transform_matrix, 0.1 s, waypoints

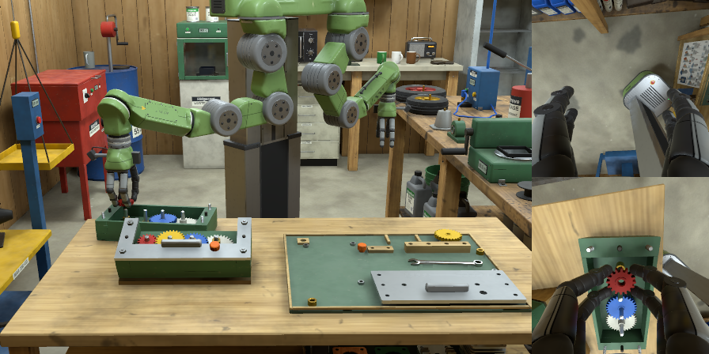R -13 -626 958, 0 0 -100, -63 77 1, 23, tips 18 -18 147, 18 21 146, -18 23 147, -18 -21 146. L 69 467 944, 0 0 -100, 66 -76 0, 126, tips 18 74 147, 18 -74 147, -18 -74 147, -18 74 147. Base. Camera 1312 -1377 1498, -68 66 -31, 70 72 0
right matrix: -0.773 -0.634 -0.004 -0.013 -0.634 0.773 0.004 -0.626 0.000 0.005 -1.000 0.958; gripper: 0.023; thumb: 0.018 -0.018 0.147; index: 0.018 0.021 0.146; middle: -0.018 0.023 0.147; ring: -0.018 -0.021 0.146
left matrix: 0.756 0.655 -0.003 0.069 0.655 -0.756 0.001 0.467 -0.001 -0.003 -1.000 0.944; gripper: 0.126; thumb: 0.018 0.074 0.147; index: 0.018 -0.074 0.147; middle: -0.018 -0.074 0.147; ring: -0.018 0.074 0.147
base: 0.000 0.000 0.000

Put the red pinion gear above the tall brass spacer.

right matrix: -0.777 -0.629 -0.002 -0.013 -0.629 0.777 0.004 -0.628 0.000 0.004 -1.000 0.944; gripper: 0.008; thumb: 0.019 -0.013 0.145; index: 0.017 0.016 0.145; middle: -0.019 0.015 0.145; ring: -0.019 -0.014 0.144
left matrix: 0.760 0.650 0.004 0.070 0.650 -0.760 0.001 0.467 0.004 0.002 -1.000 0.944
